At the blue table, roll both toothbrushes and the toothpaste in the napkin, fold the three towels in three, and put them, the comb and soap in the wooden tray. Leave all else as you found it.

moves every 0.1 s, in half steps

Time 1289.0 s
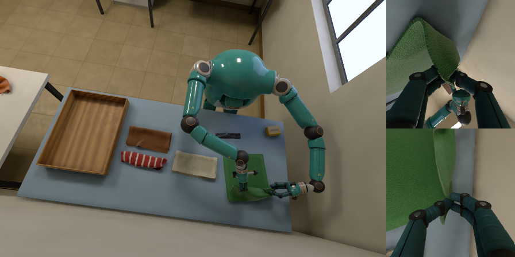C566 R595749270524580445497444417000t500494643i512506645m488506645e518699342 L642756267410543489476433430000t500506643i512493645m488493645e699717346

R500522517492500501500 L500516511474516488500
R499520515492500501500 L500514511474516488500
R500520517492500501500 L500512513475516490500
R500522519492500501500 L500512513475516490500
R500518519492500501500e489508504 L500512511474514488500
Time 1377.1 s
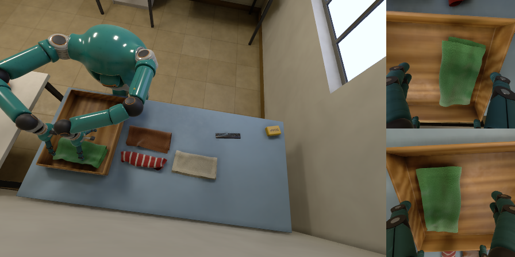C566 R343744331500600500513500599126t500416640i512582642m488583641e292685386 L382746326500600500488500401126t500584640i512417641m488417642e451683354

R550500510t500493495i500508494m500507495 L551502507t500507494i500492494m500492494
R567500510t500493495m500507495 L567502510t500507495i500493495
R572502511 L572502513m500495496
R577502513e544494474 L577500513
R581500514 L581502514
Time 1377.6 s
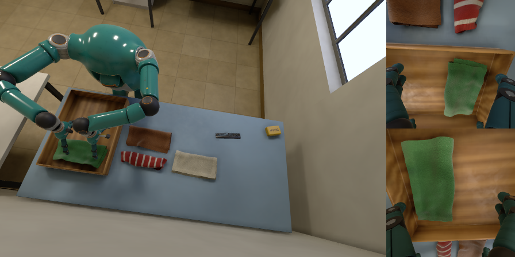C566 R362744334500600500513500599126t500409635i512590636m488590636e301685379 L402746329500600499488499401126t500592635i512410636m488410636e469682355

R586500514 L588502514
R588502516 L590502515
R592500514 L593500516e583490530
R592500514e570494475 L593502516e580490535
R593500516 L592502514e578492540
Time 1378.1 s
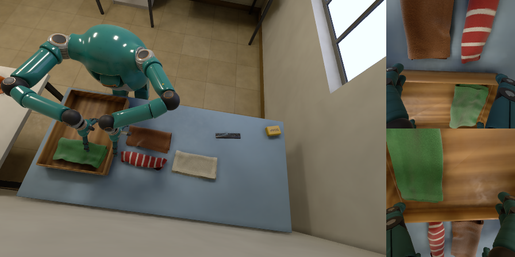C566 R387745339500600500513500599126t500408635i512590636m488590636e319684372 L427746334500600499488499401126t500592635i512410636m488410636e493680363

R592498514 L592502514
R590502515 L590502515
R588504514 L590504515
R585502512 L585502512
R583502513 L582504511
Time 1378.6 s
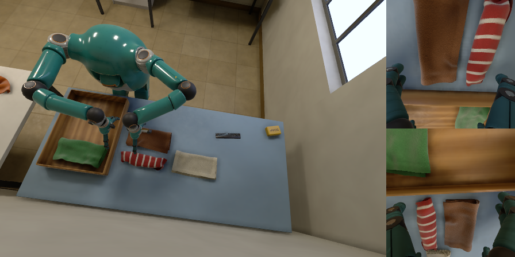C566 R412745343500600501513499599126t500408635i512590636m488590636e340685369 L452747338500600500488500401126t500592635i512410636m488410636e512679378

R583508513e577500502 L581510512
R582516511 L582516511
R582524511 L582522509
R578528511 L577526509
R567528508 L567526508
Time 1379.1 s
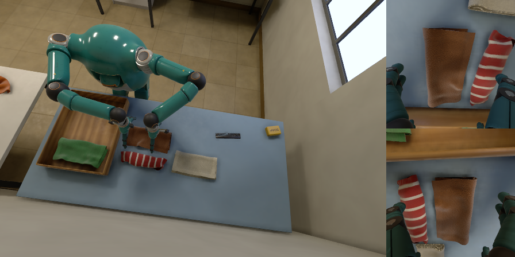C566 R434751347500600501513499599126t500408635i512590636m488591636e362688372 L474752342500600500488500401126t500592635i512410636m488410636e524679393

R553524507 L553522507500500500500
R529512503 L529512503
R509504501
hold
hold
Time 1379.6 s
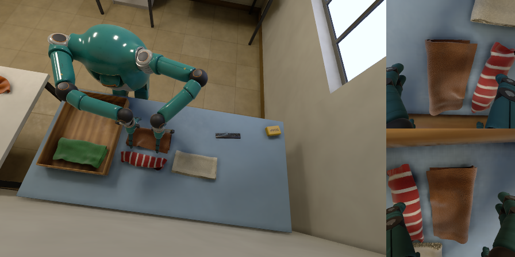C566 R440753347500600500513500599126t500408635i512590636m488590636e370691374 L479754342500600500488500401126t500592635i512410636m488410636e527679397

R498526501t500505504i500497503m500495504 L500528500t500496502i500503502m500504502
R499554503t500506504i500496503m500494504e499522498 L498554501t500495503
R499564504t500506504i500495504m500494504 L497564499t500497502m500503502e495512485
R499558503i500498501m500498501 L499558498t500497502i500502501m500502501
R499546503t500506503i500495502m500495502 L499544498t500501500i500501501m500500501
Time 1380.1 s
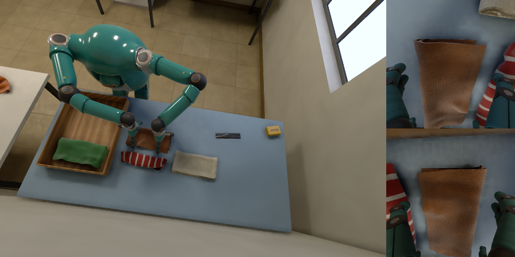C566 R439767348500600501513499599126t500415639i512586639m488585640e370697374 L479768342500600500488500401126t500587638i512413638m488413638e526682394

R501532502t500502501i500498501m500498501 L501534502t500497502i500503502m500502501
R502524499t500506503i500494503m500495503 L500526500t500501499i500500501m500500501
R500520500t500510504i500491504m500492504 L500522500t500501500
R500518500t500512505i500490505m500490504 L500516500i500499499m500499500
R500512500t500494497i500504499m500504498 L500512500
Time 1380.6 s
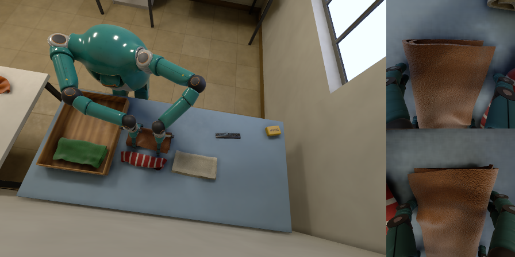C566 R439773348500600500513500599126t500425644i512576644m488575644e371701374 L479774342500600500488500401126t500588638i512413639m488413639e525685392

R500506500 L500508500
Rt500488495
R500502500500500500500t500492496
R500500500t500497498
Rt500501501
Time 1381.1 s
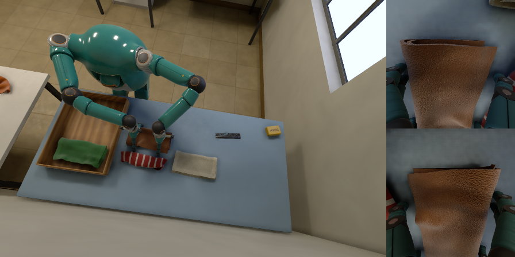C566 R439774348500600500513500599126t500412638i512584641m488583641e371702374 L479775342500600500488500401126t500588638i512413638m488413639e525685392

Rt500506503i500497501m500498501 Lt500497502i500503502m500503502
R500498500t500505503m500498502 L501498502
R501498502t500506504i500495503m500497502 Lt500495503m500505503
R501496502m500496503 L501496502t500496502i500503502
R501496502t500503501i500499501m500498501 L501496502t500496502i500499500
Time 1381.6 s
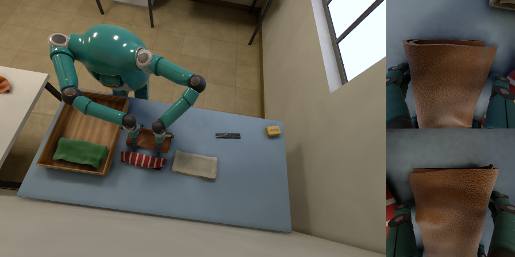C566 R439773348500600500513500599126t500419643i512579644m488580643e371701374 L479774343500600500488500401126t500583641i512417641m488417642e525685392

R501496502t500509503i500494502m500493503 L501496502t500493503i500503501m500505502
R499496503t500510504i500492503m500491503 L499496503t500490504i500505502m500507503
R499496503t500513505i500489504m500489504 L499496503t500499501i500502502m500503502
Rt500499501i500497502m500497502 L501496502t500500501i500505504m500502502
R500498500t500498499i500498500m500498500 L501496502i500507504m500501501
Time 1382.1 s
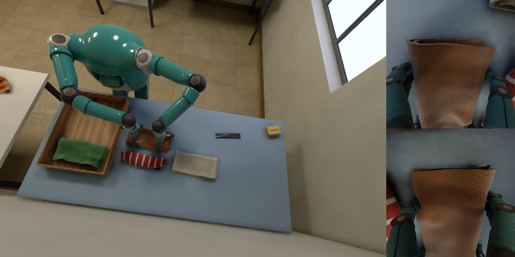C566 R439772349500600500513500599126t500428647i512571647m488571647e370701374 L479773343500600500488500401126t500579644i512421644m488422644e526684393

R501500502t500498499i500497500m500497500 L501498502t500497502i500507504m500504503
Rt500503499 L501498502t500496502m500505502
Rt500504500i500495500m500496500 L501500504t500495501i500506501m500505501
R501500502t500504500m500496500 Li500506501m500506501
Rt500504500 L499500503t500497500i500505500m500505500
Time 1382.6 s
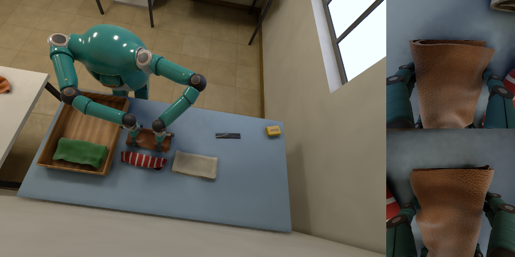C566 R439772349500600500513500599118t500431646i512565647m488566647e370701374 L479773344500600500488500401126t500573645i512430647m488429647e526684394

Rt500504500 Lt500495500i500503500m500504500
Rt500505502i500496501m500496501 L500500500t500494502i500503501m500504501
Rt500511503i500490502m500491502 Lt500488503i500509502m500508502
Rt500516503i500486502m500487502 Lt500483504i500513503m500513503
Ri500488501m500489501 Li500512502
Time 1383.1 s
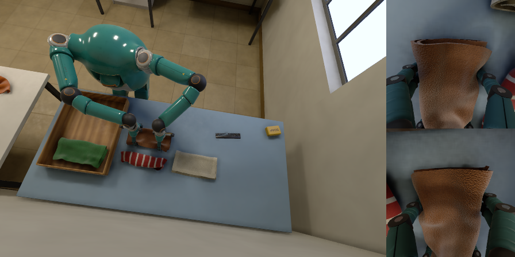C566 R440772349500600499513500599096t500442648i512554649m488555649e370700374 L479773344500600500488500401102t500559649i512440649m488440649e526684394

Rt500512500i500491500m500491500 Lt500489501i500510501m500509501
Rt500510499i500493499m500493499 Lt500492500i500508500m500507500
Rt500510498i500494499m500493499 Lt500493499i500507500m500506500
Rt500510498i500492499m500491499 Lt500493499i500508500m500507500
Rt500511498i500490499m500490499 Lt500492498i500509499m500508499
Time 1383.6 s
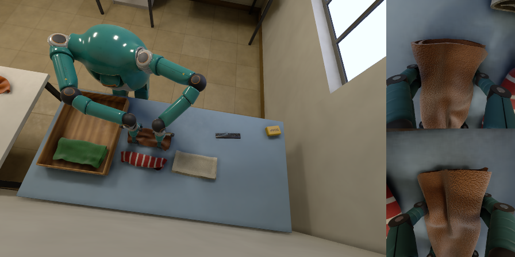C566 R440772349500600500513500599074t500455647i512545648m488546648e370701374 L479773344500600500488500401085t500549649i512447649m488447649e526684394

Rt500511498i500489499m500489499 Lt500493498i500509499m500509499
Rt500511498i500489498m500488498 Lt500492498i500510499m500510499
Rt500515497i500485498m500484498 Lt500492498i500510499m500510499
Rt500514497i500485498m500485498 Lt500491498i500511499m500511499
Rt500513497i500487498m500487498 Lt500487497i500515498m500515498
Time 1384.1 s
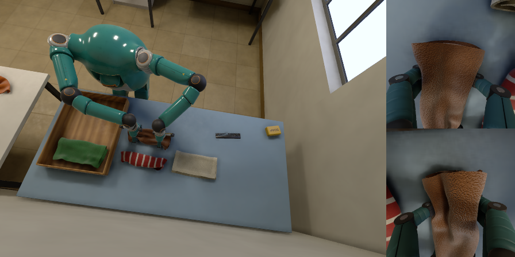C566 R439772349500600500513500599033t500475643i512525645m488525645e370701374 L479773344500600500488500401056t500536645i512462647m488461647e526684394

Rt500511498i500488498m500489498 Lt500486497i500515498m500516498
Rt500509498i500490498m500490498 Lt500486497i500515497m500515497
Rt500508499i500491499m500492499 Lt500488498i500513498m500513498
Rt500507499i500492499m500492499 Lt500489498i500511498m500511498
Rt500507498i500493499m500493499 Lt500491498i500509499m500509499
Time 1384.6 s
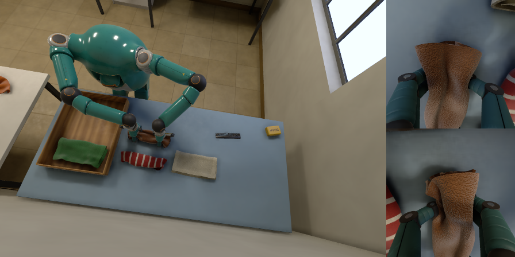C566 R440772349500600500513500599016t500483643i512516644m488516644e370701374 L479773344500600500488500401023t500520643i512480644m488479645e526684394

Rt500508498i500492499m500492499 Lt500491498i500509499m500508499
Rt500509497i500492498 Lt500491498i500509499m500509499
hold
Rt500510497i500492498m500492498 Lt500491498i500509498m500509498
Lt500490497i500510497m500509497
Lm500509497
Rt500510496i500491497m500492497 Lm500510497
Rt500511496 Lt500490497
hold
hold
Li500510497
Lt500489496
Ri500491497
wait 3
R500490500 L500492500
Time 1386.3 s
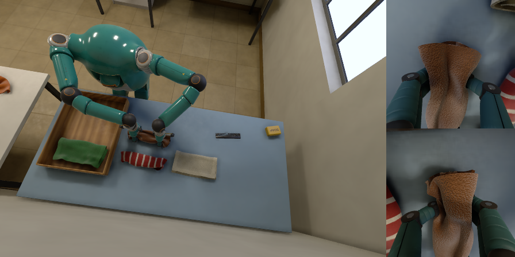C566 R440772349500600500513500599014t500484643i512514645m488514645e370701374 L479773344500600500488500401018t500517643i512482646m488482645e526684394

R500480500 L500480500
R498472501 L500472500
R498470501 L500470500
R500466500 L500468500
R500464500 L500466500
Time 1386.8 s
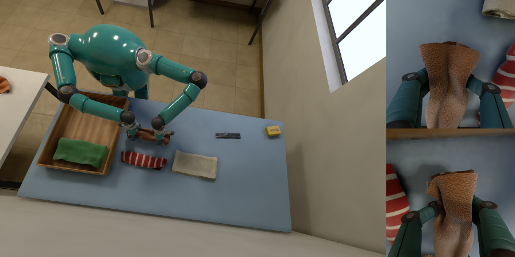C566 R439763349500600500513500599014t500484643i512514645m488514645e369697373 L479765344500600500488500401018t500517643i512482646m488482645e527682396

R496458501 L498458501
R492452501e489466498 L494452502
R487446500 L488448502
R484446502 L484446503
R484452502 L486452503
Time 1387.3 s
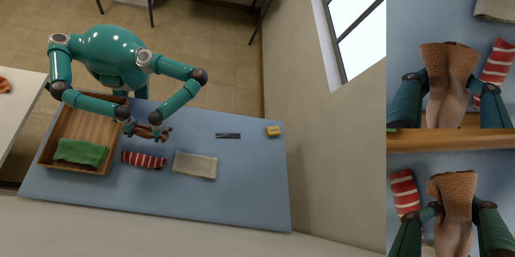C566 R436750350500600500513500599014t500484643i512514645m488514645e366689373 L476751345500600500488500401018t500517643i512483646m488482645e527679398

R488462502 L488460502
R494478502 L494478500
hold
hold
hold
hold
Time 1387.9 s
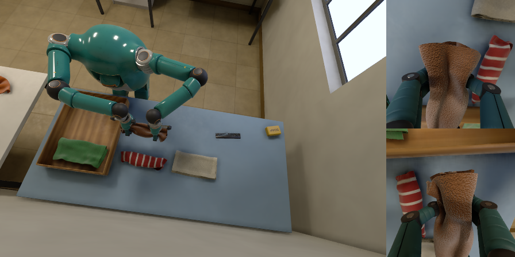C566 R435746350500600500513500599014t500484643i512514645m488514645e364686372 L475747345500600500488500401018t500517643i512483646m488482645e527678398

R475498502 L478498504
R451494507 L453494506
R435492508e433486490 L437492507e475496464
R429492508e427484492 L431490509
R425492510 L427490511
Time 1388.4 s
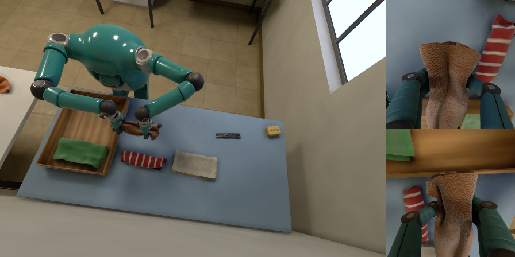C566 R420744352501600500513500599014t500484643i512514645m488514645e350683370 L460745346500600500488500401018t500517643i512483646m488482645e522677390

R421492511 L423492510
R417490510 L419492510
R417492510 L417494512
R419496512e424492512 L419494512e442496450
R419496512e423490517 L420496509e440494451
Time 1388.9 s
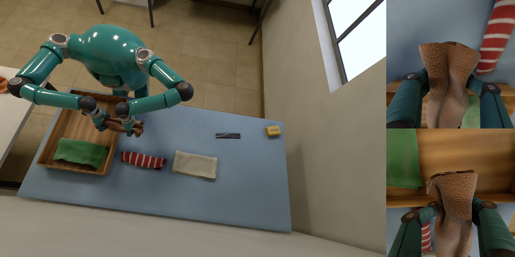C566 R398742354501600499513500599014t500484643i512514645m488514645e327682371 L437743349500600500488500401018t500517643i512483646m488482645e509677375

R417498510e423496521 L420498509e438498450
R415502511e422500525 L417502512502500499500e432502452
R411502512e418500531 L410504510e423500457
R407506514e418502537 L408508511
R407508512e420502543 L408506511
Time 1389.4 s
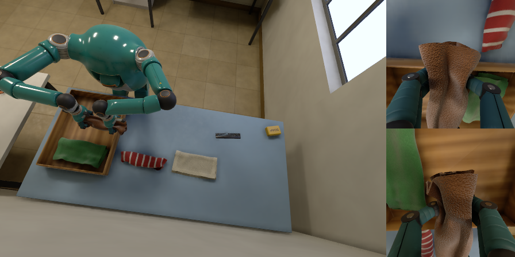C566 R373743357500600500513500599014t500484643i512514645m488514645e304682378 L413744351500600500488500401018t500517643i512483646m488482645e489677362

R408508511 L411508512
R417510510 L417512510
R423512510 L425512510
R438514509 L439514507
R453514506 L453516506
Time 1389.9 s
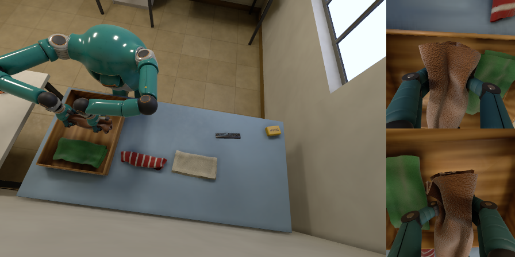C566 R353746360500600500513500599014t500484643i512514645m488514645e286683391 L392747354500600500488500401018t500517643i512483646m488482645e467680355

R466518506 L467520503
R474524505 L477526502
R480532503 L481534500
R484538502e489508510 L484538502
R487538500 L489538500
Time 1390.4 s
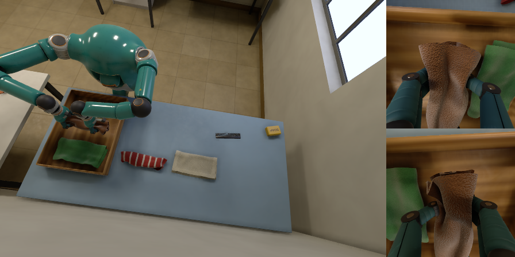C566 R346755360500600500513500599014t500484643i512514645m488514645e281686395 L386756355500600500488500401017t500517643i512483646m488482645e460684354

R492534501 L494536500
R496532501 L498534501
R498528501 L500528500
R500528500 L501526497
R500526500 L501526497
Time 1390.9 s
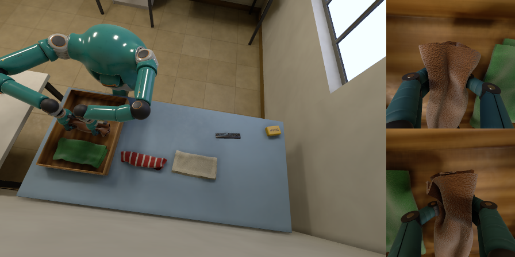C566 R346763361500600500513500599014t500484643i512514645m488514645e281690395 L385764355500600500488500401017t500517643i512483646m488482645e458689353

R500524500 L502524499
R500520500 L500522500
R500518500 L500518500
R498514501 L500514500
R498508501
